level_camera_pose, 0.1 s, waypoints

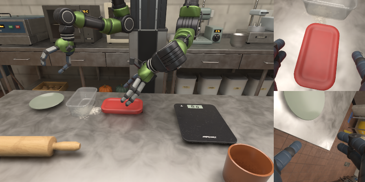R -399 253 733, -52 74 -42, -58 -67 -46, 65, tips 0 -42 146, 12 40 146, -12 40 146. L -43 307 576, -68 73 -5, -5 2 100, 122, tips 0 70 145, 12 -69 146, -12 -69 146. Camera 387, 0 46 89, 100 0 0
R400563433448574458442433454065t500500500i500500500m500500500 L489577394432573495495502600122t500500500i500500500m500500500

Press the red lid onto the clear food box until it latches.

R400563433448574458442433453065 Lt500500499
